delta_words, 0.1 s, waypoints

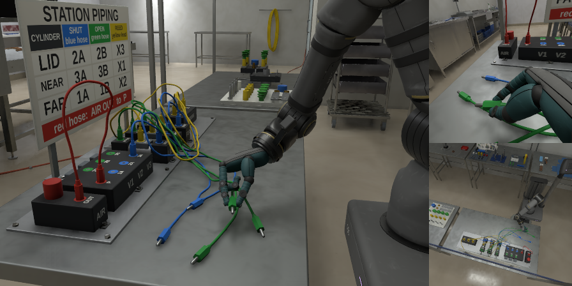R 32 308 609, -15 65 -75, -97 5 24, 2, tips 9 28 105, 13 48 106, 6 37 55. Base. Camera 357, 0 31 95, 100 0 0

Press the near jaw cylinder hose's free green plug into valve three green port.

R left 40 up 30 away 40 tipaway 19 ccw 1 tipright 4 close 2t505514496i503484494m500501498 B500500500
